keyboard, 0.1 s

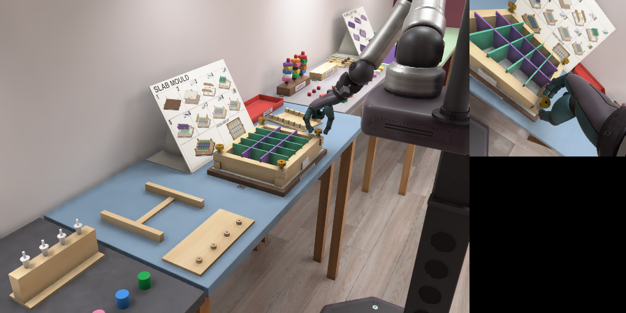R 286 577 1405, 0 100 0, -92 0 40, 34, tips 15 23 125, 24 71 125, 7 71 125, -10 40 66, -21 39 60. Base. Camera 1524, 0 44 90, 100 -1 0

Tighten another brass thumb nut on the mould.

> x10
